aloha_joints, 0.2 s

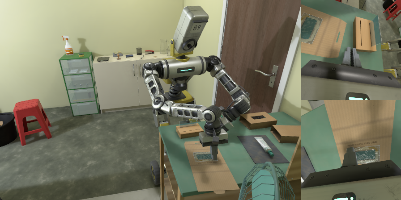R joints 68 5 -48 51 -135 93 43, 616 -81 21, 18 6 -98, -18 -98 -9, 0. L joints 53 17 -47 80 -92 88 -51, 454 -20 39, -24 -67 -70, -97 22 12, 5. Torso joints 339. Base. Camera 1185 -507 638, -87 22 -44, 26 96 -4
[0.919, 0.295, -0.815, 1.404, -1.598, 1.530, -0.898, 0.05, 1.189, 0.086, -0.839, 0.888, -2.365, 1.614, 0.744, 0.00, 0.339, 0.000, 0.000, 0.000]

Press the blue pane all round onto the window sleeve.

[0.918, 0.295, -0.815, 1.403, -1.598, 1.530, -0.898, 0.07, 1.203, 0.042, -0.851, 0.820, -2.372, 1.579, 0.742, 0.00, 0.339, 0.000, 0.000, 0.000]
